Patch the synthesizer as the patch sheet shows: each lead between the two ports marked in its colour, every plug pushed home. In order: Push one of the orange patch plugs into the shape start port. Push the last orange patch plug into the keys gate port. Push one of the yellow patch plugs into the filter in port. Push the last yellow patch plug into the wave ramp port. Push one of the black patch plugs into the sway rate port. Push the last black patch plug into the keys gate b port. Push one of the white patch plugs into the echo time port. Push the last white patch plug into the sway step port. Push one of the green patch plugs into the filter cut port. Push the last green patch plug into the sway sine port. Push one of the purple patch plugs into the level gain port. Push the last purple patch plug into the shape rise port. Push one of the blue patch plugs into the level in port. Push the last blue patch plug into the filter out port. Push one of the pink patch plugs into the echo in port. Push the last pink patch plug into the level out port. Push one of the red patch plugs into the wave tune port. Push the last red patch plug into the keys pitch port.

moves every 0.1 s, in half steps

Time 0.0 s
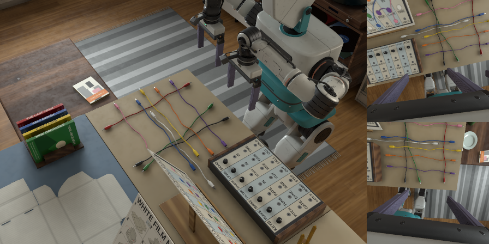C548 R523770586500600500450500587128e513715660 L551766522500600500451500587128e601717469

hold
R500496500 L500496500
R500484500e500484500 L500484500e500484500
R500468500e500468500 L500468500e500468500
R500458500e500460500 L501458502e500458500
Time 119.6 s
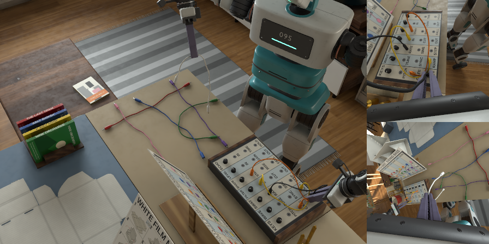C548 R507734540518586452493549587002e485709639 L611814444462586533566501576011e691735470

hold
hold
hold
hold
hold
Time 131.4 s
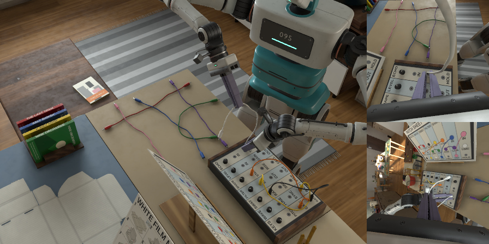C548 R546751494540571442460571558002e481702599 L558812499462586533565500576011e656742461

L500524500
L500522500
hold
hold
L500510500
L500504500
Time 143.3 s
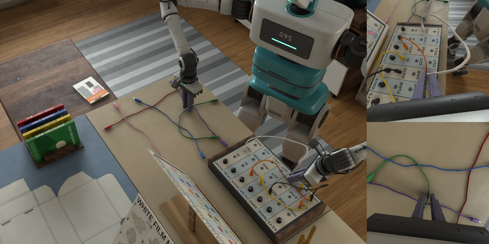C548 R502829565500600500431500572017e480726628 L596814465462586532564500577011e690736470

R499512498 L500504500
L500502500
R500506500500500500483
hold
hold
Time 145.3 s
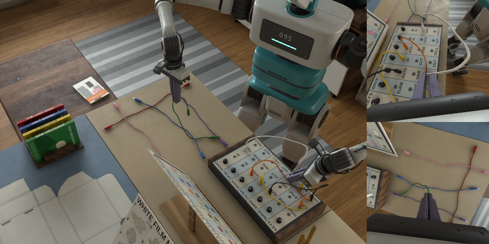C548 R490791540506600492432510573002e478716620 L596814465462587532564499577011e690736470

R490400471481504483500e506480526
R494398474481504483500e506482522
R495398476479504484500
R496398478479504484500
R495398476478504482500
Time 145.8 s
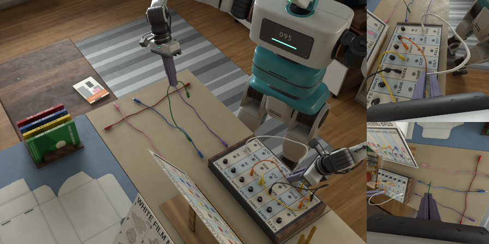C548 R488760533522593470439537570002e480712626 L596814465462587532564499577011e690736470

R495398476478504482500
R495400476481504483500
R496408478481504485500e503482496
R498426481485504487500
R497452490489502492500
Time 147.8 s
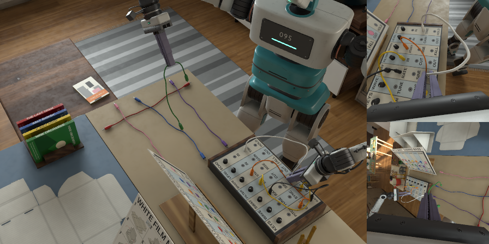C548 R487733527534581453449559563002e481708626 L596814465462587532564499577011e690736470

hold
hold
hold
hold
hold
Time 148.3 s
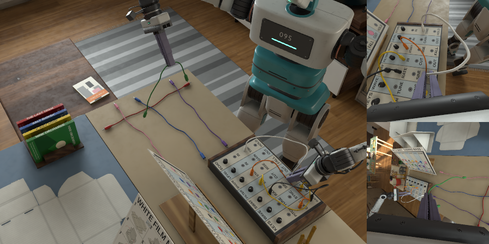C548 R487733527534581453449559563002e481708626 L596814465462587532564499577011e690736470

hold
hold
hold
hold
hold
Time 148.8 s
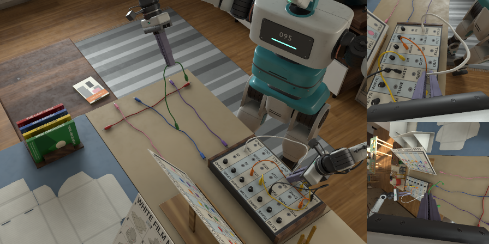C548 R487733527534581453449559563002e481708626 L596814465462587532564499577011e690736470

hold
hold
hold
hold
hold
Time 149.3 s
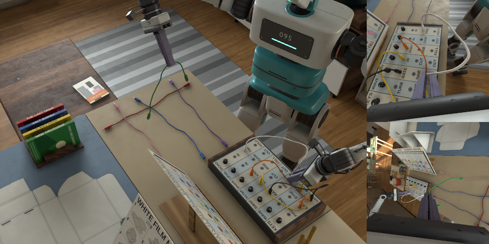C548 R487733527534581453449559563002e481708626 L596814465462587532564499577011e690736470

hold
hold
hold
hold
hold
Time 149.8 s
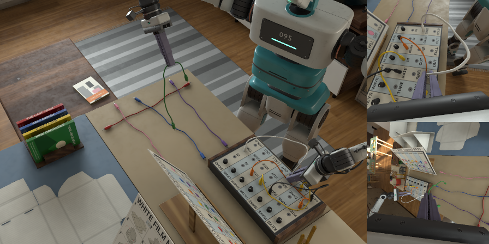C548 R487733527534581453449559563002e481708626 L596814465462587532564499577011e690736470

hold
hold
hold
hold
hold
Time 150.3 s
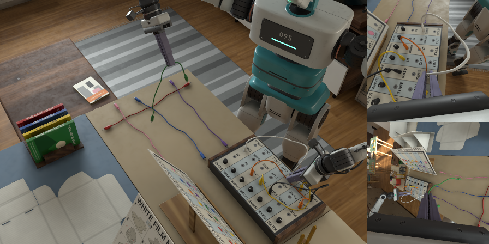C548 R487733527534581453449559563002e481708626 L596814465462587532564499577011e690736470

hold
hold
hold
hold
hold
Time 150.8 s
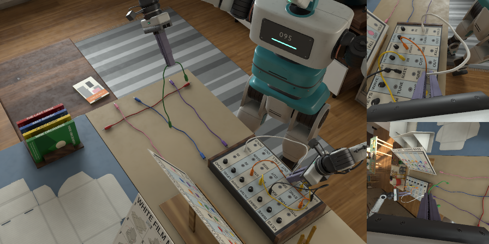C548 R487733527534581453449559563002e481708626 L596814465462587532564499577011e690736470

hold
hold
hold
hold
hold
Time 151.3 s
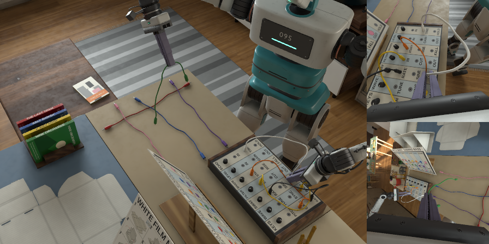C548 R487733527534581453449559563002e481708626 L596814465462587532564499577011e690736470

hold
hold
hold
hold
hold
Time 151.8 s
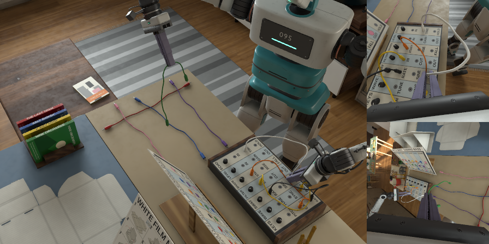C548 R487733527534581453449559563002e481708626 L596814465462587532564499577011e690736470

hold
hold
hold
hold
hold
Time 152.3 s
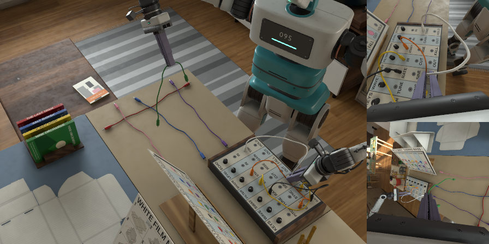C548 R487733527534581453449559563002e481708626 L596814465462587532564499577011e690736470

hold
hold
hold
hold
hold
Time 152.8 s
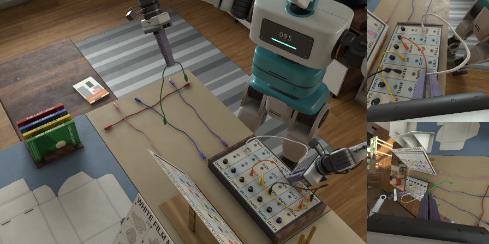C548 R487733527534581453449559563002e481708626 L596814465462587532564499577011e690736470

hold
hold
hold
hold
hold
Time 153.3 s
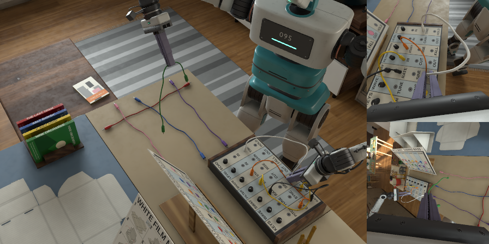C548 R487733527534581453449559563002e481708626 L596814465462587532564499577011e690736470

hold
hold
hold
hold
hold
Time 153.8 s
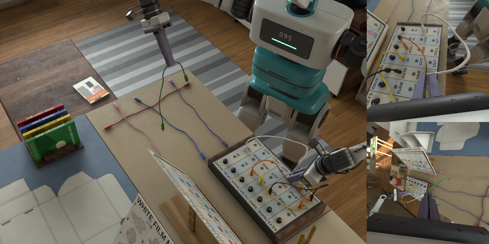C548 R487733527534581453449559563002e481708626 L596814465462587532564499577011e690736470

hold
hold
hold
hold
hold
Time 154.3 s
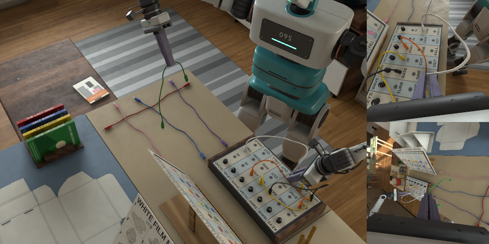C548 R487733527534581453449559563002e481708626 L596814465462587532564499577011e690736470

hold
hold
hold
hold
hold
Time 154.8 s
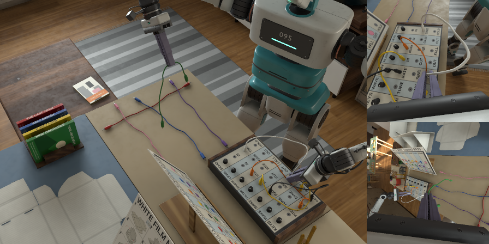C548 R487733527534581453449559563002e481708626 L596814465462587532564499577011e690736470

hold
hold
hold
hold
hold
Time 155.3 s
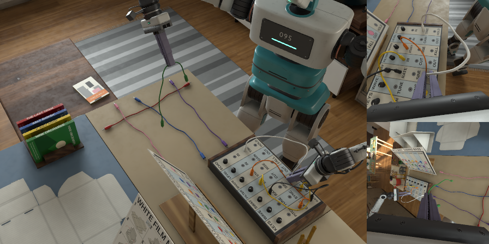C548 R487733527534581453449559563002e481708626 L596814465462587532564499577011e690736470

hold
hold
hold
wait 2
L500502500500500500510
L500502500500500500508
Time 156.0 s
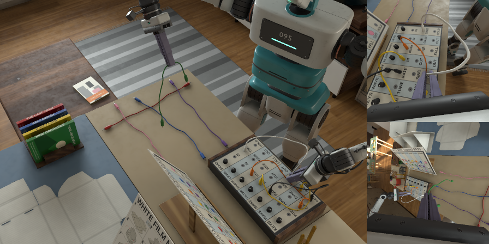C548 R487733527534581453449559563002e481708626 L596814465462587532564500577011e690736470

hold
hold
hold
R504498498 L502496499
R507492497499502498500 L504484498
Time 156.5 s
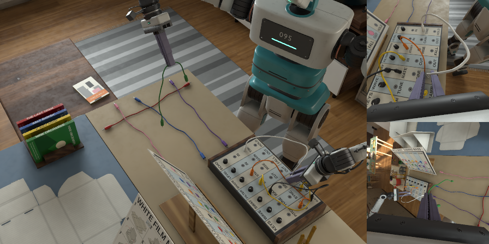C548 R487733527534581453449559563002e481708626 L596814465462587532564500577019e690736470

R518482491 L506462495
R529472486496500497500 L509438491
R538462482496500495500 L507422492
R543456479493500495500 L503410496
R549452476493500495500 L500404500
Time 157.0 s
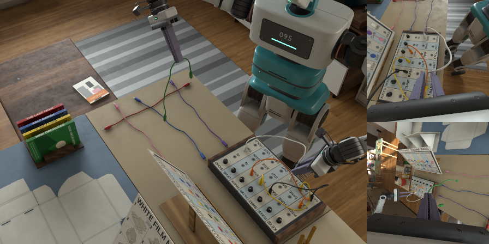C548 R496725522537578450451562561002e481705623 L598796463462587532564500577019e693731471

R554448474493502495500e503474483 L501402502e502472495
R563444469493502495500e506470479 L500402500
R572440465492502493500e506470475 L500402500502500499526
R576438461492502493500e508468470 L498404501
R580440459490500494500e510464466 L496404500
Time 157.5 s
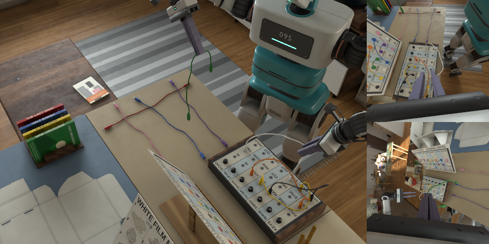C548 R514709513540573444456569558002e482697616 L598769464462587532564499577032e692724470

R585446459490500494500 L486406503501502502500
R585450459492502493500 L469410504
R586454458492502493500 L455422504
R587460455492500493500 L447438506500502500500
R592466455493500495500e524462457 L453456505
